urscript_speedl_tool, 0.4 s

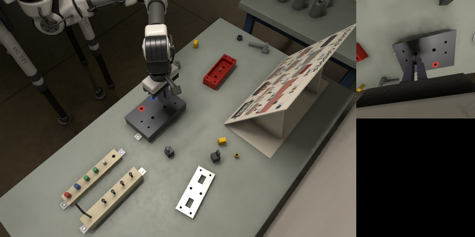R -62 723 503, 1 100 1, -67 1 -74, 8. Base. Camera 823, -1 87 50, 100 2 0

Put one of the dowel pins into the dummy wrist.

speedl(in_tool([0.000, 0.000, 0.013, 0.00, -0.02, 0.00]), a=5)
rq_move(255)
set_base([0.000, 0.000, 0.000])
